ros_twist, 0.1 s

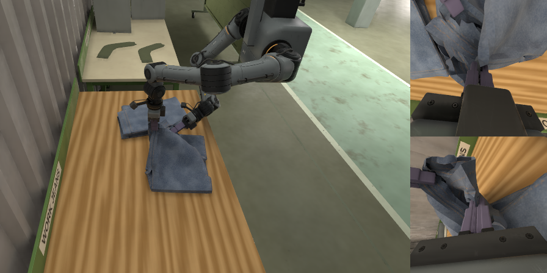R 437 94 916, 83 43 -34, -4 -58 -82, 3. L 533 157 1000, -1 -9 -100, 14 99 -9, 7. Base. Camera 592 1172 1810, -22 -74 -64, -97 19 12

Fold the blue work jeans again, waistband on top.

right_twist: {linear: {x: -0.016, y: -0.003, z: -0.006}, angular: {x: 0.04, y: 0.04, z: -0.09}}
right_gripper: {position: 0.005}
left_twist: {linear: {x: -0.002, y: -0.009, z: -0.013}, angular: {x: 0.00, y: 0.00, z: 0.00}}
left_gripper: {position: 0.006}
cmd_vel: {linear: {x: 0.000, y: 0.000}, angular: {z: 0.00}}
